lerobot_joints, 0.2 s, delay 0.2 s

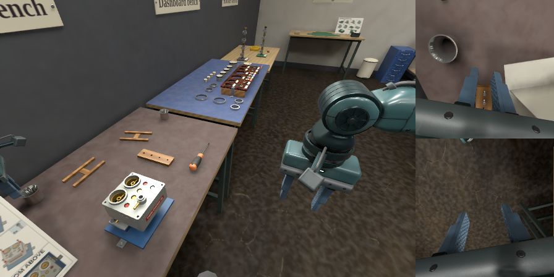R joints 112 54 -105 128 102 -84 -83, 351 -190 263, 0 1 -100, 43 90 1, 50. L joints 75 70 -85 61 92 -79 -55, 466 569 136, 2 -4 -100, -72 -69 1, 20. Torso joints 452. Base. Head 0 37. Camera 117 0 594, 80 0 -60, 0 -100 0
{"right_j1.pos": 111.5, "right_j2.pos": 54.1, "right_j3.pos": -104.7, "right_j4.pos": 127.6, "right_j5.pos": 101.6, "right_j6.pos": -84.1, "right_j7.pos": -83.4, "right_grip.pos": 45, "left_j1.pos": 75.3, "left_j2.pos": 69.8, "left_j3.pos": -84.9, "left_j4.pos": 61.2, "left_j5.pos": 92.4, "left_j6.pos": -78.9, "left_j7.pos": -55.4, "left_grip.pos": 19, "t1.pos": 452.0, "forward.pos": 0.0, "left.pos": 0.0, "turn_left.pos": 0.0, "pan.pos": -0.1, "tilt.pos": 37.0}

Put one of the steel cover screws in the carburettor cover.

{"right_j1.pos": 111.9, "right_j2.pos": 54.1, "right_j3.pos": -104.4, "right_j4.pos": 127.4, "right_j5.pos": 102.2, "right_j6.pos": -84.6, "right_j7.pos": -83.6, "right_grip.pos": 46, "left_j1.pos": 68.3, "left_j2.pos": 77.6, "left_j3.pos": -89.8, "left_j4.pos": 64.3, "left_j5.pos": 95.6, "left_j6.pos": -69.0, "left_j7.pos": -60.1, "left_grip.pos": 19, "t1.pos": 448.2, "forward.pos": 0.0, "left.pos": 0.0, "turn_left.pos": 0.0, "pan.pos": -0.1, "tilt.pos": 37.0}
